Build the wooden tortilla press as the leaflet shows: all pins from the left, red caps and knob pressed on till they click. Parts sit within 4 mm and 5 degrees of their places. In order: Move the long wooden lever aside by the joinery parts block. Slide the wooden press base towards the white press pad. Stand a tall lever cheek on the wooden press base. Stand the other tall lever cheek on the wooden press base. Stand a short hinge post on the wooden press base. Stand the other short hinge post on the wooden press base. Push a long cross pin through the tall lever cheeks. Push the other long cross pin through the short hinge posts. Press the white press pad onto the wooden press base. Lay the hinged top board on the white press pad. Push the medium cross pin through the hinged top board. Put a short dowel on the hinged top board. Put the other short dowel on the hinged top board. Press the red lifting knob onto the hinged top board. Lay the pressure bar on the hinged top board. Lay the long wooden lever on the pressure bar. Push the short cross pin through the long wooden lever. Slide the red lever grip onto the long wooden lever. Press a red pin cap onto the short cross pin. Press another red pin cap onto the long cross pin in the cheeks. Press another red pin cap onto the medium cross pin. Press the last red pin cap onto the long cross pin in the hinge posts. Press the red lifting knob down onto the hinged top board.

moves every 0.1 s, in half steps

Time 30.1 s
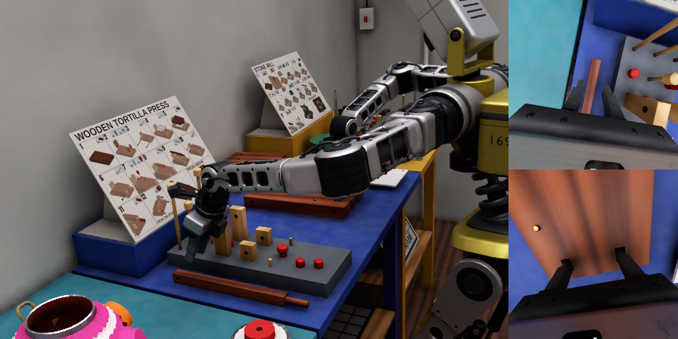C519 R552655613498600501546500589075e605577657 L453642518463591520547500588034e531579466

R556498493e521488518
R558500493
R558500493499508496500
R558500493
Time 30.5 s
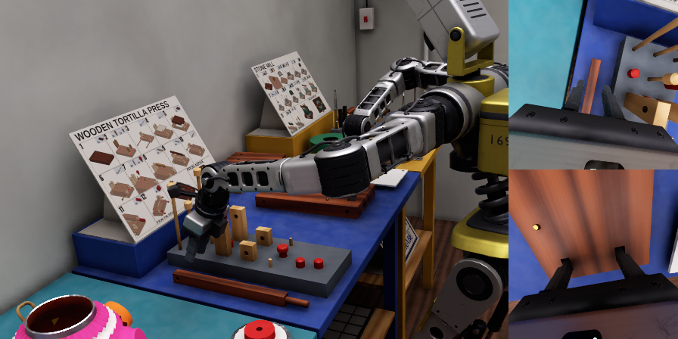C519 R562654612498600501546500589075e610575661 L453642518463591520547500588034e531579466

R560500492
R560500494
R560500494497508497500
R550500494
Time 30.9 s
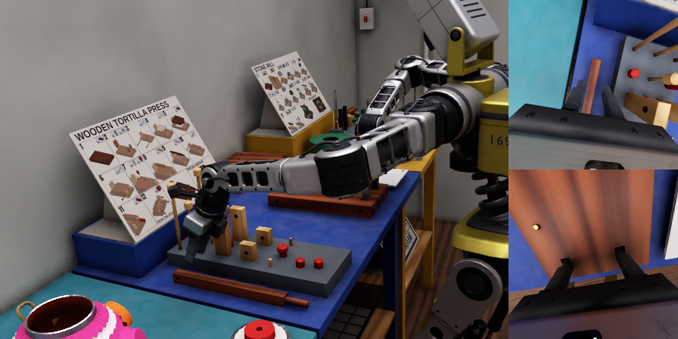C519 R572654611498600500546501589075e614574664 L453642518463591520547500588034e531579466

R538500495
R524500496499508496500
hold
hold
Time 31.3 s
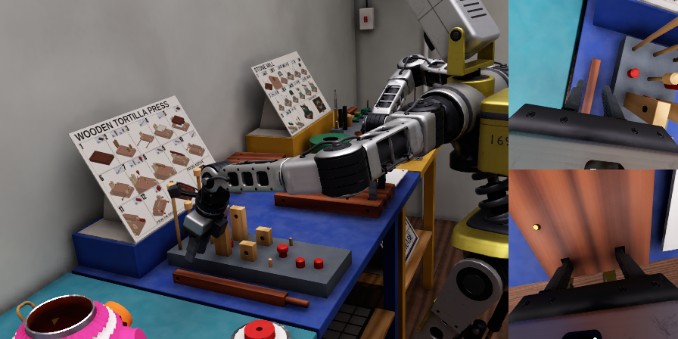C519 R575654610498600500547501588075e616574665 L453642518463591520547500588034e531579466

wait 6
L502498500
hold
hold
hold
R502500501499504496510
R496500501499500496504
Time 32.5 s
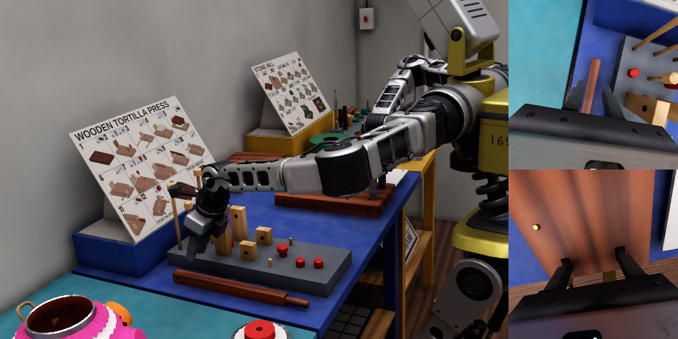C519 R575654610499600500547501588084e616574665 L453642518463591520547500588034e531579466

R494500501
hold
hold
hold
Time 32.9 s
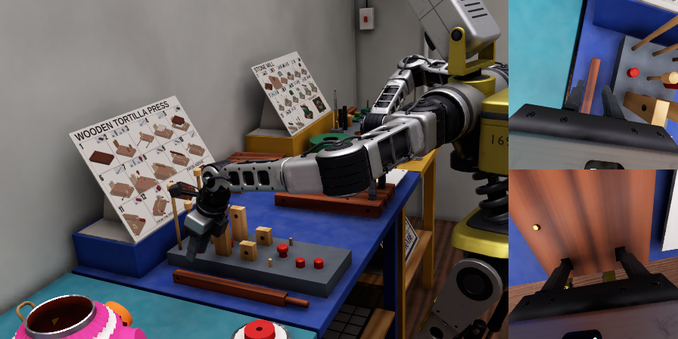C519 R575654610500600499547501588079e615574665 L453642518463591520547500588034e531579466

hold
hold
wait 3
R502502500
hold
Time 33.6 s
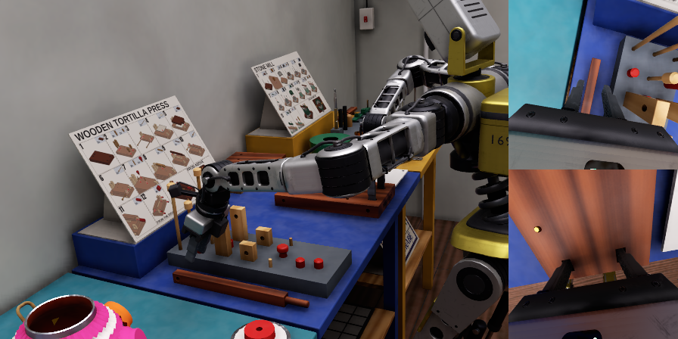C519 R575655610500600500547500588079e615574665 L453642518463591520547500588034e531579466

hold
hold
R500484500 L506480507491516498532
R500466500 L512456516483532498500
R500456500 L516434525475550498500
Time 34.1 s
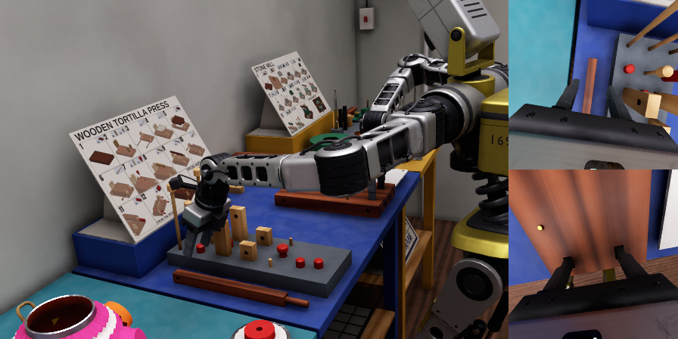C519 R575651610500600500547500588079e616573665 L454637520466592518557505582065e530578466

R499456502e506470501 L521422530470562495500
R496446507500496502500e510460500 L525422537470568493500
R493434512501494506500e519458504 L529432543471570492500
R485424524503490514500 L535450553475572489500
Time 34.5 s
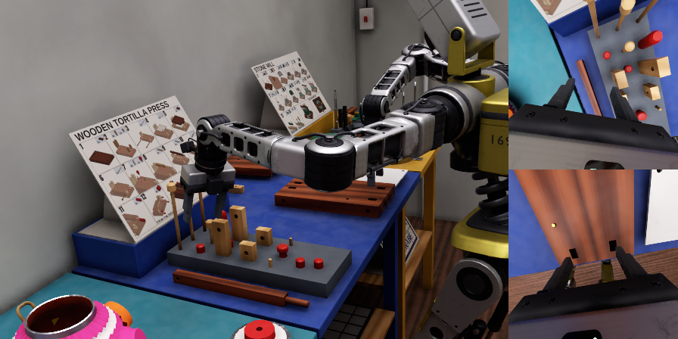C519 R574639612498600500545501589079e619565666 L460621527477597512589516543066e525577472

R478418536507486521500 L539466563477572489500
R475414543507482523500 L546482573479572489500e465482551
R473414543507482523500 L550494581483572488500e466478555
R473414543509482522500 L550504583484572485500
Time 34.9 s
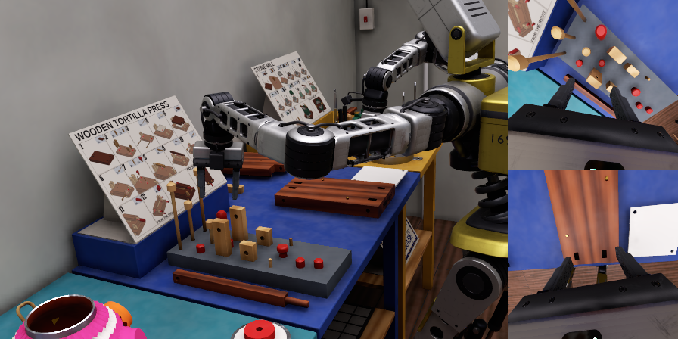C519 R569621620481598504533503594079e629556669 L469616542490599505599510489066e517574483

R475418541509482522500 L547510577486568485500
R477434534508486519500 L535524553491548490500
R485456524507492513500 L519534528497526495500
R493476512 L506526509
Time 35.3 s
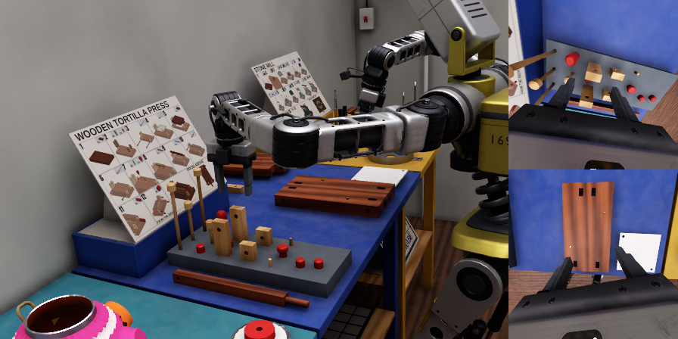C519 R565607628468594507523500597079e637553670 L477621554499600500588500453066e512573492

R497492503500498502500
R500500500
hold
L500500500
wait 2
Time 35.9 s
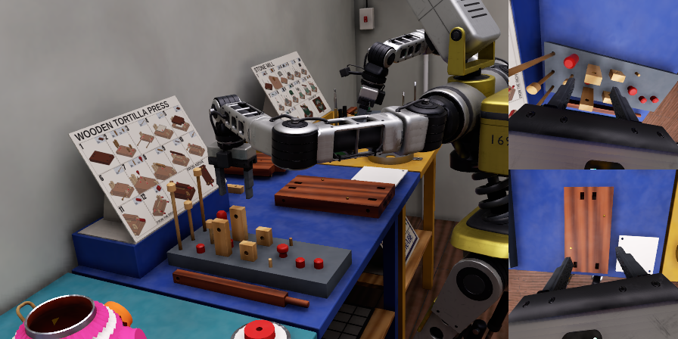C519 R564606628467594507522500598079e638553670 L477622555499600500588500453066e512573492

L498502500
hold
hold
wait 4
L502516500
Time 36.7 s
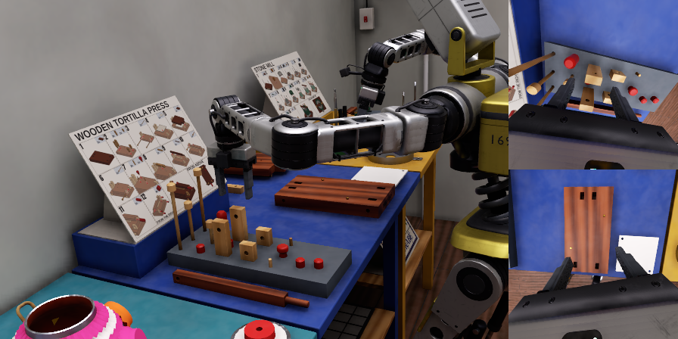C519 R564606628467594507522500597079e638553670 L477622555499600500588500453066e512574492

L502534500500500498500
L500546500
L500548500
L500538500
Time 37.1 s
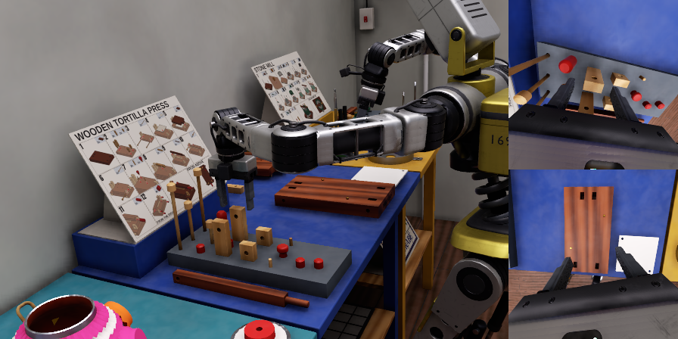C519 R564606628467594507522500597079e638553670 L477631555500600500588499453066e512576492

L500526500
L500514500
hold
hold
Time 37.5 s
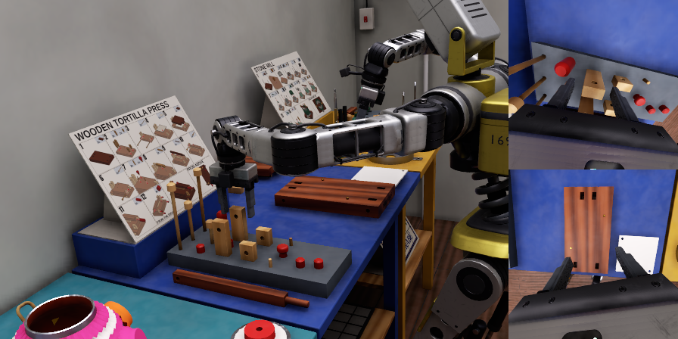C519 R564606628467594507522500597079e638553670 L477635555500600500588500453066e512577492

hold
L500500500502500500460
L500500500502500500460
L502500500500500500460
L502500500500500500490
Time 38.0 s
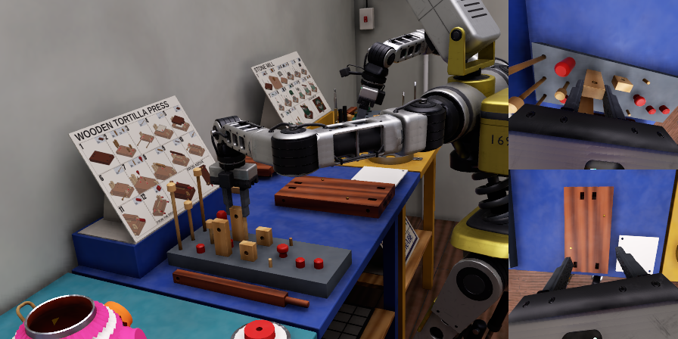C519 R564606628467594507522500597079e638553670 L477635555500600501588500453035e512577492

L500500500500500500490
L500500500500500500490
hold
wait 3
L500482500
